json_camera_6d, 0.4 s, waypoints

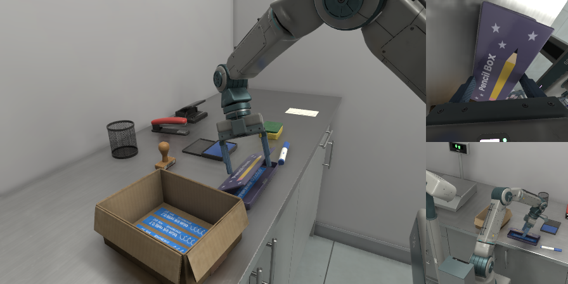R 88 58 705, 19 98 -6, 95 -20 -22, 86. Camera 392, -3 -91 -40
{"arm": {"position": [0.088, 0.058, 0.705], "rotation": [0.230, 0.011, 0.973, 0.954, -0.201, -0.223], "gripper": 0.086}}

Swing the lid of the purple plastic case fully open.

{"arm": {"position": [0.083, 0.062, 0.705], "rotation": [0.146, -0.230, 0.962, 0.891, -0.393, -0.229], "gripper": 0.081}}
